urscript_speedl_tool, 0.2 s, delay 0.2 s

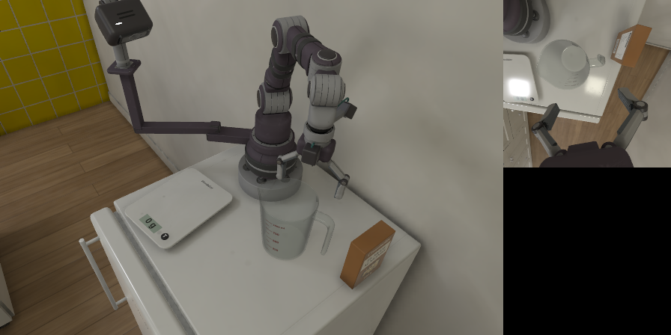R 103 444 442, -1 100 0, 90 1 -43, 92. Camera 680, 1 67 74, 100 -1 0

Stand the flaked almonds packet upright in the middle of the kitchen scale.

speedl(in_tool([0.085, 0.164, 0.098, -0.01, 0.02, 0.53]), a=5)
rq_move(0)
